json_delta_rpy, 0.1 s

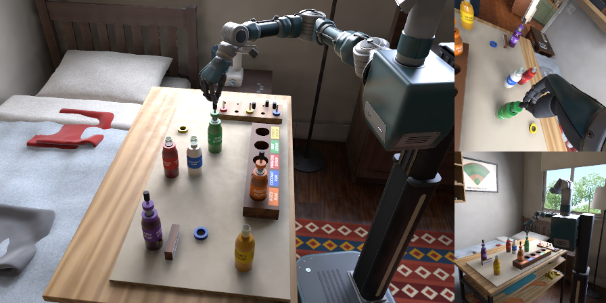R 517 -298 233, 1 0 -100, 78 63 1, 0, tips 15 42 124, 23 51 125, 6 48 123, -10 40 64, -21 39 58. Base. Camera 630 845 934, -11 -77 -63, -99 13 2

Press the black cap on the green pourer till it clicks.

{"arm": {"position": {"x": -1.4, "y": 0.1, "z": -4.2}, "rotation": {"roll": 0.0, "pitch": -0.2, "yaw": 0.0}, "ring": {"ring_x": 0.0, "ring_y": 0.0, "ring_z": -1.7}, "little": {"little_x": 0.5, "little_y": 0.5, "little_z": -1.4}}}
